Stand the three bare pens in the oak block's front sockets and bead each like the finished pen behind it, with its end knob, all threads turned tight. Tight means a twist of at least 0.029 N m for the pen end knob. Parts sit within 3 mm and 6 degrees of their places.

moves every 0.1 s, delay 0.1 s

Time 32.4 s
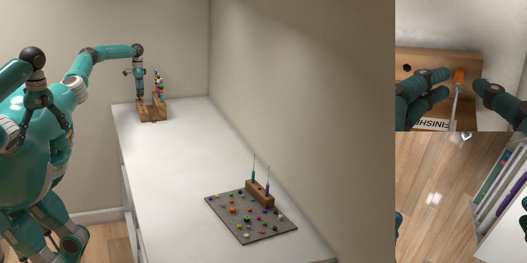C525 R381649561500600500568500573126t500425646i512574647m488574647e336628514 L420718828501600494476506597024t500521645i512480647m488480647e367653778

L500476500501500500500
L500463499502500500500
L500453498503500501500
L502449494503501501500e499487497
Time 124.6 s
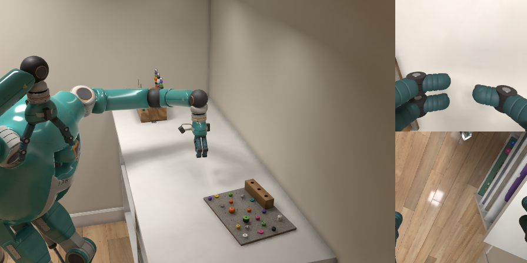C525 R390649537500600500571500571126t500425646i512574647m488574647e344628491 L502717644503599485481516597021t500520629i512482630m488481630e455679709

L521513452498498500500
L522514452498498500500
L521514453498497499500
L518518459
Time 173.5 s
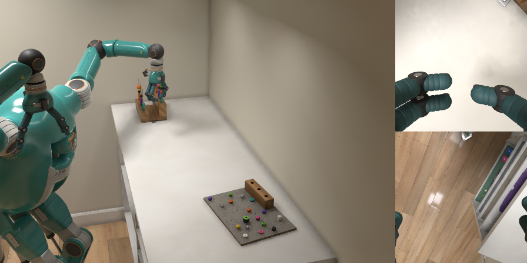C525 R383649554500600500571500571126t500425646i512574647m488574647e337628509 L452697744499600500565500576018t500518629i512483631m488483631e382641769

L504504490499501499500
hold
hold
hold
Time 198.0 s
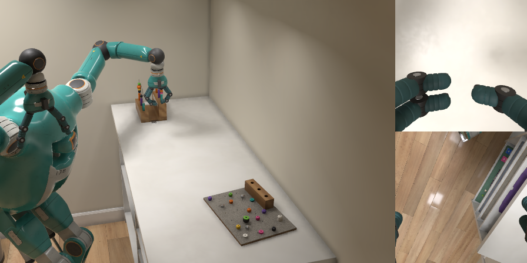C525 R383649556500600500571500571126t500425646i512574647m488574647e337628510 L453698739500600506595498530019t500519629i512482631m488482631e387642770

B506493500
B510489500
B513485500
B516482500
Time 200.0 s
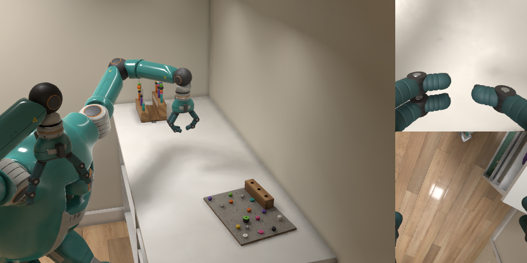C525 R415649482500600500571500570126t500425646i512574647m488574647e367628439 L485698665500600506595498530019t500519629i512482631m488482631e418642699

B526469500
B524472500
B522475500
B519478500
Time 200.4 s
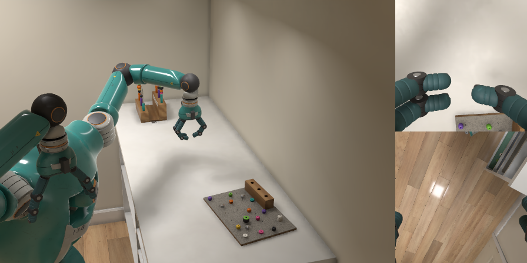C525 R421649466500600500571500570126t500425646i512574647m488574647e374628422 L492698649500600506595498530019t500519629i512482631m488482631e425642682

B516481500
B514484500
B511487500
B507491500
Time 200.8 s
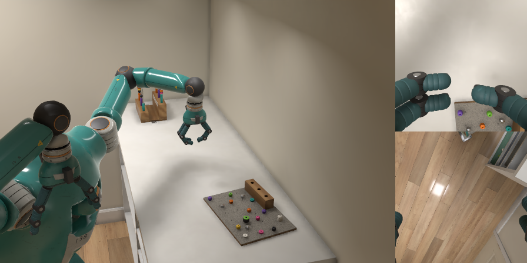C525 R426649456500600500571500570126t500425646i512574647m488574647e379628412 L496698639500600506595498530019t500519629i512482631m488482631e430642671

B504495500
hold
hold
hold
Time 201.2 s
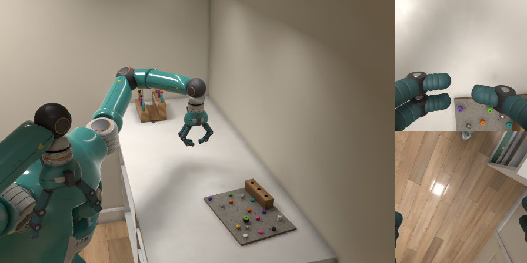C525 R426649454500600500571500570126t500425646i512574647m488574647e380628409 L497698637500600506595498530019t500519629i512482631m488482631e431642668

hold
hold
L506503491500505500500
L512506482501512501500
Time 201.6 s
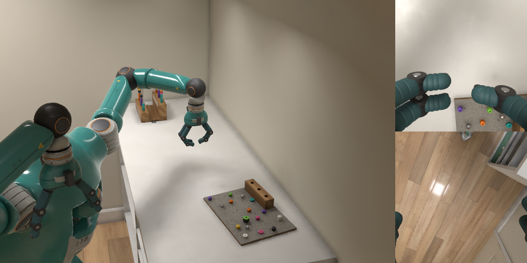C525 R426649454500600500571500570126t500425646i512574647m488574647e380628409 L497698637500600506596498529019t500519629i512482631m488482631e431642668

L519509472502518502500
L523512464502522502500
L526514459502525502500
L527514458501527502500
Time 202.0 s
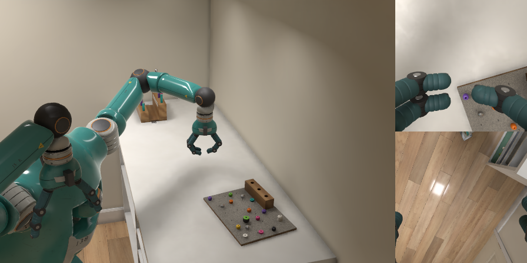C525 R426649454500600500571500570126t500425646i512574647m488574647e380628409 L506703623499600509600501500019t500519629i512482631m488482631e445643665

L528514457501527502500
L528514456502527502500
L527514457502527503500
L527514457502527503500e541508465
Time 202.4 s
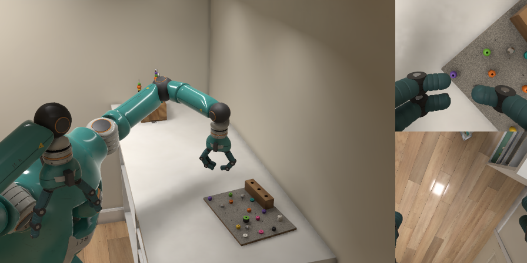C525 R426649454500600500571500570126t500425646i512574647m488574647e380628409 L518709605500599512591505460019t500519629i512482631m488482631e466648655

L527513457502527503500
L527513457502527503500
L527514457501527504500
L527514457501527504500
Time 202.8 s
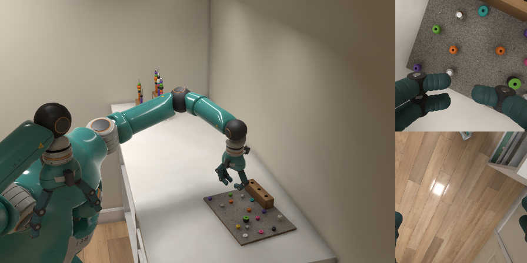C525 R426649454500600500571500570126t500425646i512574647m488574647e380628409 L530715586499599515567512426019t500519629i512482631m488482631e483652639

L527514457502527504500
L527514458502526503500
L526514458501526504500
L525515459501526504500
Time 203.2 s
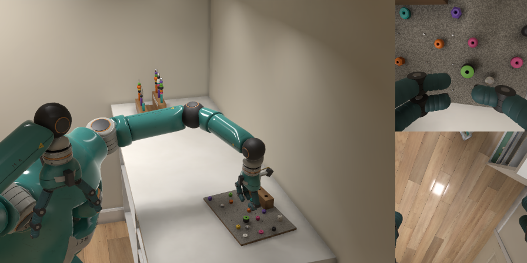C525 R426649454500600500571500570126t500425646i512574647m488574647e380628409 L543721567499598518532517407019t500519629i512482631m488482631e495658618

L522520464501523504500
L517524473501517503500
L510524486501510501500
L504519495
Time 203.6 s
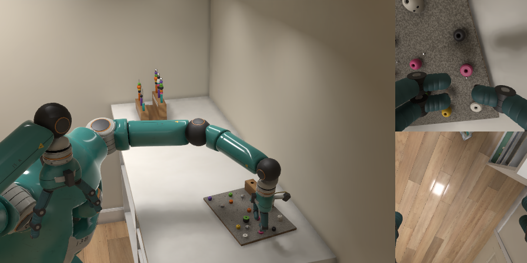C525 R426649454500600500571500570126t500425646i512574647m488574647e380628409 L551730553499598520501520402019t500519629i512482631m488482631e500665596

L501510500
hold
hold
hold
L501506502499500500500
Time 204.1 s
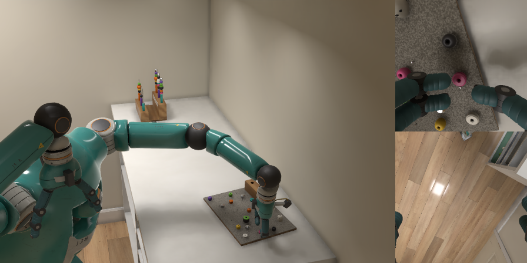C525 R426649454500600500571500570126t500425646i512574647m488574647e380628409 L552734553500598521500521402019t500519629i512482631m488482631e500667594

L501512503
L500514503
L500513500
L500509500
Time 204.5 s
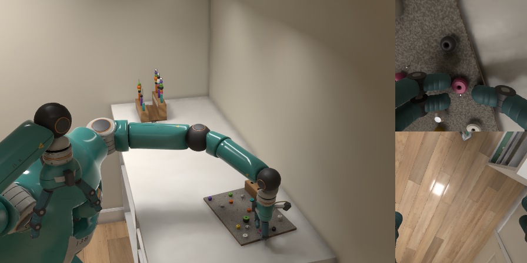C525 R426649454500600500571500570126t500425646i512574647m488574647e380628409 L552738554500598520500520402019t500519629i512482631m488482631e500669594

hold
hold
Lt500498503i500505500m500505500
Lt500497503
Lt500497502i500505500m500505500
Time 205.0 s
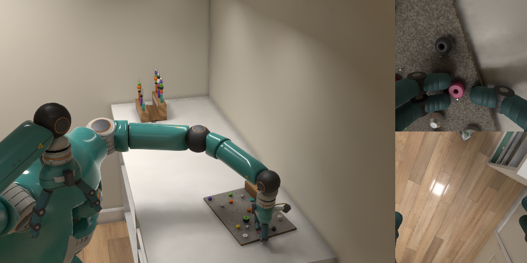C525 R426649454500600500571500570126t500425646i512574647m488574647e380628409 L552739553500598519500519402016t500517627i512483631m488483631e500670594

Li500505500m500505500
L500504503t500498501i500505500m500505500
Lt500498501i500505500m500505500
Lt500497501i500505500m500500499
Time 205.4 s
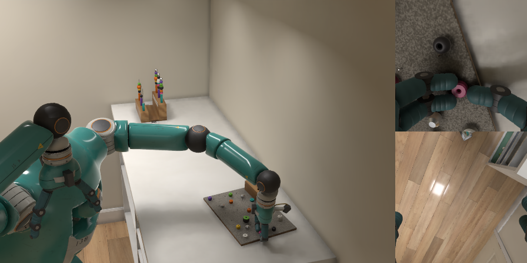C525 R426649454500600500571500570126t500425646i512574647m488574647e380628409 L552739553500598519500519402008t500514628i512489631m488489631e500670594

Lt500501500i500501499m500502499
Lt500498499i500502498m500503498
Li500502497
Li500502498
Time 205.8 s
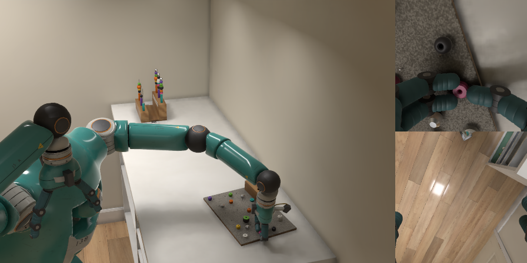C525 R426649454500600500571500570126t500425646i512574647m488574647e380628409 L552739553500598519500519402007t500514628i512490631m488490631e500670594

hold
hold
L500500502
L500496502
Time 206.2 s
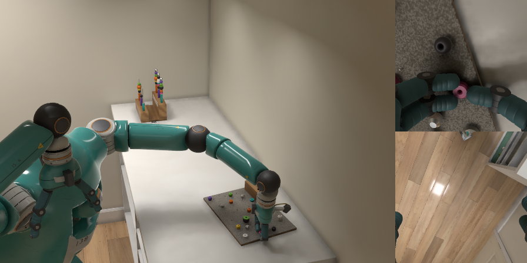C525 R426649454500600500571500570126t500425646i512574647m488574647e380628409 L552739553500598519500519402007t500514628i512490631m488490631e500670594

L500492501
L500488500
L500480500
L499473503
